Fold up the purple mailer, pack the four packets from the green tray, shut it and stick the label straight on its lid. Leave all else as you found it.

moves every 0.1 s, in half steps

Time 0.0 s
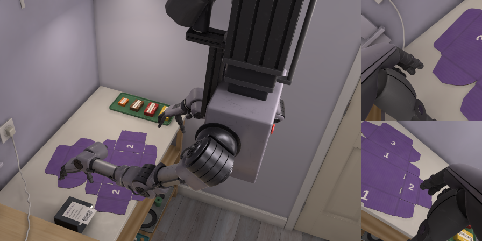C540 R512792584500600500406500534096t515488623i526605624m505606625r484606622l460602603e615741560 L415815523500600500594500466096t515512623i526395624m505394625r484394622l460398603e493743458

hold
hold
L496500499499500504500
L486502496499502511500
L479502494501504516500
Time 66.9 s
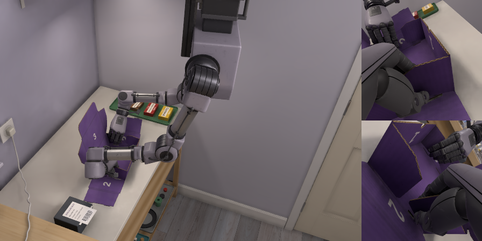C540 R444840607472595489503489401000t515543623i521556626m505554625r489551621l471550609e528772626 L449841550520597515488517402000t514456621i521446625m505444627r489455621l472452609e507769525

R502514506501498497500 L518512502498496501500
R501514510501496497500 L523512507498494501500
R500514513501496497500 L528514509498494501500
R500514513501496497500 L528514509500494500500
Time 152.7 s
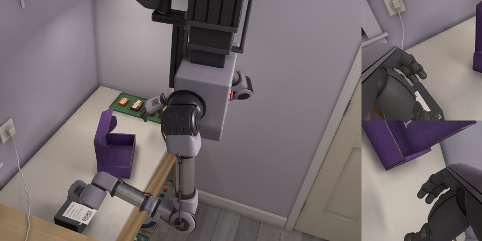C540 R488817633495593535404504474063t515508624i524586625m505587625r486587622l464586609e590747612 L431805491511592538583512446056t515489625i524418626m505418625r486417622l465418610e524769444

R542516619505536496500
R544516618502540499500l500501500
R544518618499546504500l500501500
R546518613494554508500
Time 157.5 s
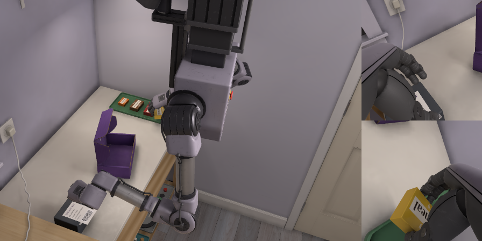C540 R495826653497593535402503483054t515512624i523580626m505580625r486579622l466576610e588739625 L431805491511592538583512446056t515489625i524418626m505418625r486417622l465418610e524769444

R457474392497438497500
R457476390497440497500
R457478390497442497500
R458482388495446497500
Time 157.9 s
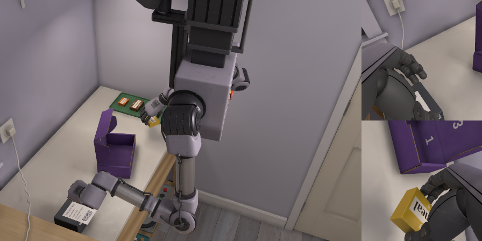C540 R486821630485594531418506443053t515512624i523580626m505580625r486579622l466576610e586746619 L431805491511592538583512446056t515489625i524418626m505418625r486417622l465418610e525769444

R458484388495446497500
R458486388495446497500
R460488387493448498500
R461488384493448498500
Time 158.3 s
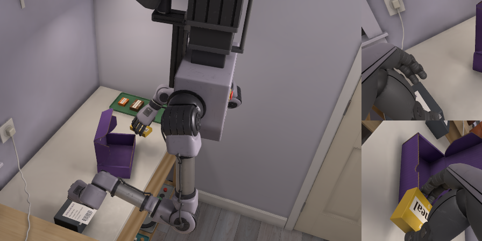C540 R477818604475595520450505414053t515512624i523580626m505580625r486579622l466576610e577760602 L431805491511592538583512446056t515489625i524418626m505418625r486417622l465418610e525769444

R461490384494448500500
R462492386494448500500
R463494384494448500500
R465494389494452500500
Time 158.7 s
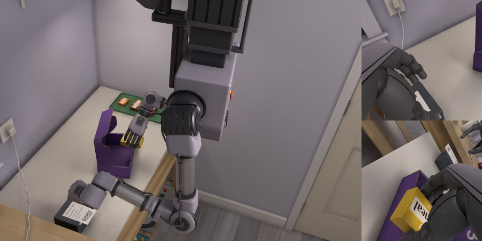C540 R469816581470595507484502401053t515512624i523580626m505580625r486579622l466576610e560771576 L431805491511592538583512446056t515489625i524418626m505418625r486417622l465418610e525769444

R478496427496468499500
R490498470
hold
hold
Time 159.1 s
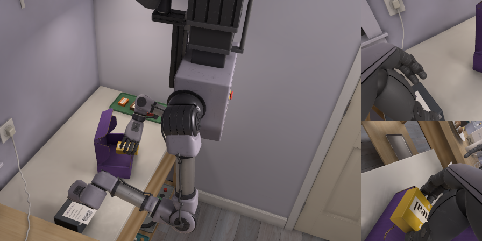C540 R466816571469595501498500400053t515512624i523580626m505580625r486579622l466576610e551771565 L431805491511592538583512446056t515489625i524418626m505418625r486417622l465418610e525769444

hold
hold
hold
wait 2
R471508501
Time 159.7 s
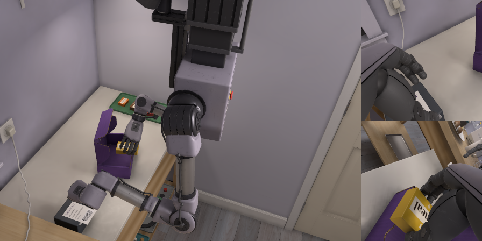C540 R466816571469595501498500400053t515512624i523580626m505580625r486579622l466576610e551771566 L431805491511592538583512446056t515489625i524418626m505418625r486417622l465418610e524769444

R444518502
R427522503
R435524503
R453536503
